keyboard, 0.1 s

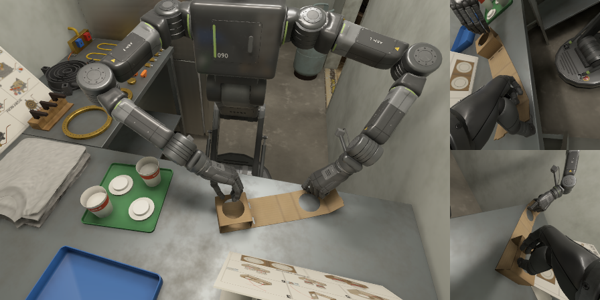R 5 692 404, 14 93 -33, 98 -8 17, 16, tips 15 31 124, 21 62 126, 4 62 125, -13 63 122, -28 65 109. L 323 751 457, 21 98 3, 96 -21 16, 29, tips 16 -15 107, 17 -75 106, 6 -44 75, -10 -40 66, -21 -39 59. Base. Camera 763, 0 76 65, 100 0 0

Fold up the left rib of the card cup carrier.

R> x2 L> a5 r1 s1 i1 l4 index -1 -1 0
